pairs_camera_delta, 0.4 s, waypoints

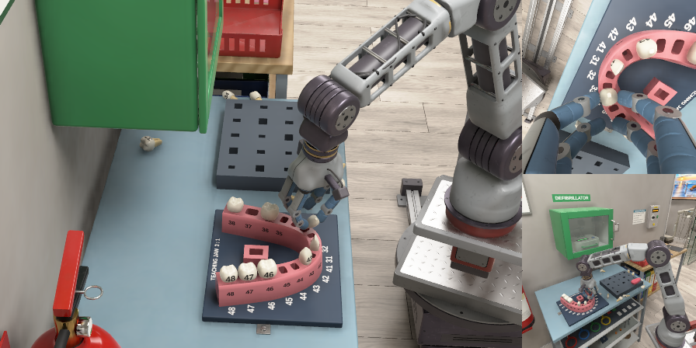R 84 69 1570, -10 71 69, -87 28 -41, 18, tips 18 -17 146, 18 17 147, -18 11 145, -18 -12 145. Base. Camera 1100, 3 -80 -60

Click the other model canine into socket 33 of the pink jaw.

position x=-5 y=+1 z=+11 rotation rx=+0.3 ry=+0.0 rz=+0.1 grip=-15 thumb thumb_x=+0 thumb_y=+3 thumb_z=-1 index index_x=+0 index_y=-5 index_z=-2 middle middle_x=+0 middle_y=+0 middle_z=+0 ring ring_x=+0 ring_y=+0 ring_z=+0 | base forward=+0 left=+0 turn_left=+0.0
